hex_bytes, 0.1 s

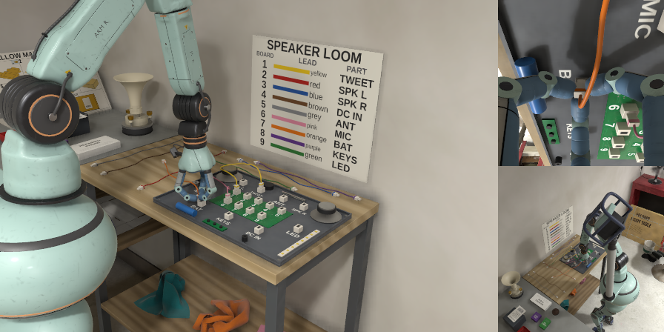R -118 578 1127, 6 100 -5, 95 -4 31, 8, tips 0 -14 133, 15 5 133, -6 3 130. Base. Camera 603, 1 39 92, 100 -2 0

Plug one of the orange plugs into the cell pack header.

8207ED7FB800800800FFF800800800800800800800800800800800800
